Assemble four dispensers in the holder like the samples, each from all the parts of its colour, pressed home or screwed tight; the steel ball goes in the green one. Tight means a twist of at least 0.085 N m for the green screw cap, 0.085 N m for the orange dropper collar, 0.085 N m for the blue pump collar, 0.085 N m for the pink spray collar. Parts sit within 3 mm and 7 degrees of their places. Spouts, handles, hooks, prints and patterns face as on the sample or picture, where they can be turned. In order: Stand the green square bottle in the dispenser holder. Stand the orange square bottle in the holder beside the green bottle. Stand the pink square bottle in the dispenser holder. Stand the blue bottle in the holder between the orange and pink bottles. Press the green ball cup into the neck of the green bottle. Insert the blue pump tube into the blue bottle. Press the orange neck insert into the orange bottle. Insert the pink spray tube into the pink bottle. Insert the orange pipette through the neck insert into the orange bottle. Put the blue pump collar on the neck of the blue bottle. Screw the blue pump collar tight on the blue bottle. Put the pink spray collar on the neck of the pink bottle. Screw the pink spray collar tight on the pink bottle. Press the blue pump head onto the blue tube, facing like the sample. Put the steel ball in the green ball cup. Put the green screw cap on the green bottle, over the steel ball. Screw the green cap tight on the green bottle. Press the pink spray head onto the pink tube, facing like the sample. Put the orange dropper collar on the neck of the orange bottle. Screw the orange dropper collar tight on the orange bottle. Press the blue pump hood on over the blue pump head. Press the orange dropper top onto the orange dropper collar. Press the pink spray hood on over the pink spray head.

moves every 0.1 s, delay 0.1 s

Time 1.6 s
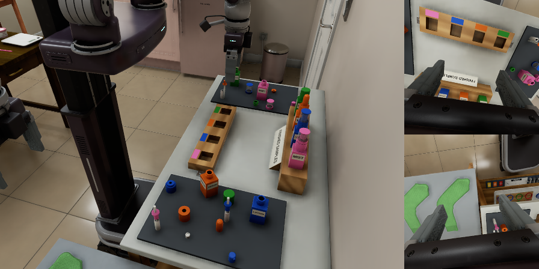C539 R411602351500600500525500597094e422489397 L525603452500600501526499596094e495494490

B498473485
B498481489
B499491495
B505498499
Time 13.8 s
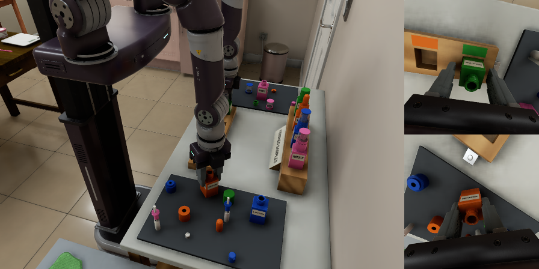C539 R509650389500600500590500543037e493525396 L525651483500600500532500595057e517524488

R500482507500498500500 L500471502
R502472520500494500500 L506470508
R504467535500489500500 L516474515
R506477549500485500500 L528486526500501500500
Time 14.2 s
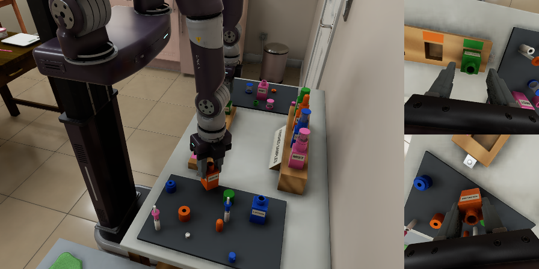C539 R509643393500600500588500547037e492518400 L527639484500600500532500595057e518512489

R507490560500482500500 L538497535500502500500
R508497564500480500500 L543501538500502500500
R508499564500480500500 L544502538501502500500
R508500563501480500500 L542502537501502500500
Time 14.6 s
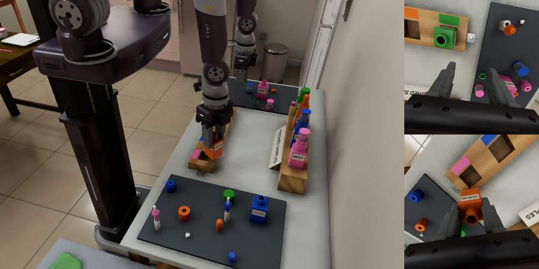C539 R513637417500600499573501568037e494512419 L543636497500600499534501594057e525511502

R507500562501481500500 L540501535
R507499563501481500500 L535500530501501499500
R508500561501481500500 L526500523
R506505553502483500500 L517499515501501499500
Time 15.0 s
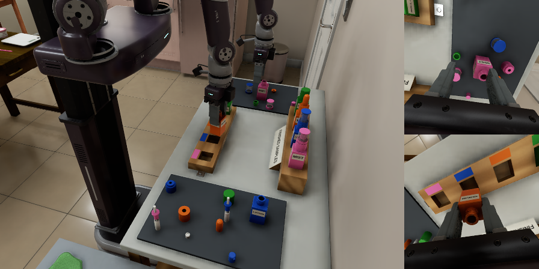C539 R517637445500600498550501587037e494513440 L561637512499600499537501593057e531516514

R504509540502487500500 L508499507
R502510522501493500500
R501508507 L500499499
R499504501501499499500
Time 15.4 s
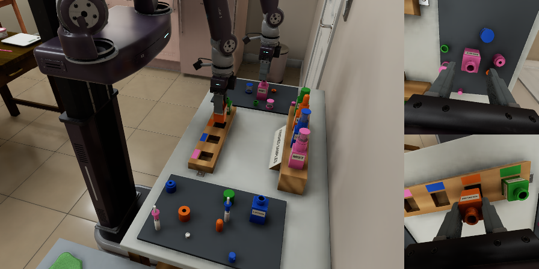C539 R519640463500600499532501595037e494518452 L566637516500600500538500593057e532518516

hold
hold
hold
hold
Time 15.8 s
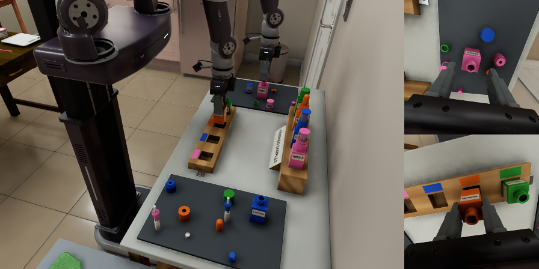C539 R519641463500600499532500595037e495519453 L566637516500600500538500593057e532518516

hold
R499500498 L499498498
hold
hold
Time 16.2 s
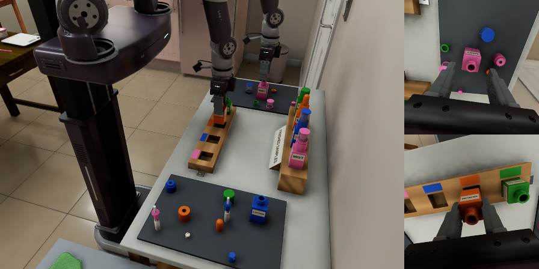C539 R519642463500600499532500595037e495519452 L566637516500600500538500593057e532518516

L498499499
hold
L499500499
R500503499 L499507499
R501508499500499500500 L500515499
R501511500 L499523499500499500500
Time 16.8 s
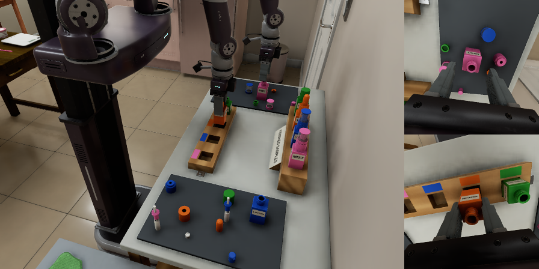C539 R519642463500600499532500595037e495520452 L566638515500600500537500593057e533519516

R500511500 L499527499
R499512500 L499522500
R500514500 L499514500
R500512499 L499507499
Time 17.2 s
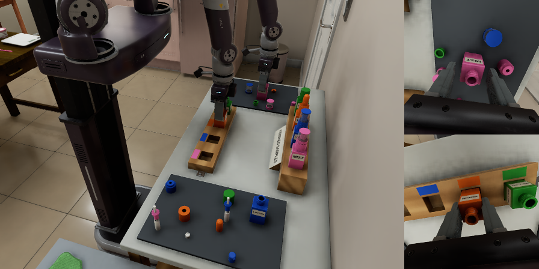C539 R520648463500600499531501595037e497525453 L566649515500600500537500593057e535529516

R499508499
hold
hold
hold
